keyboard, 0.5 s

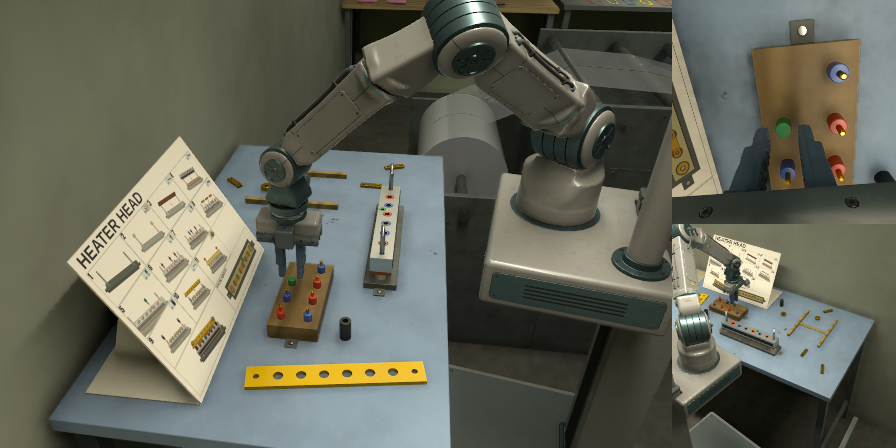R -87 638 843, -1 100 -1, 99 1 -15, 23. Base. Camera 702, 0 54 84, 100 1 0

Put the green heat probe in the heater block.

> a1 f17 w1
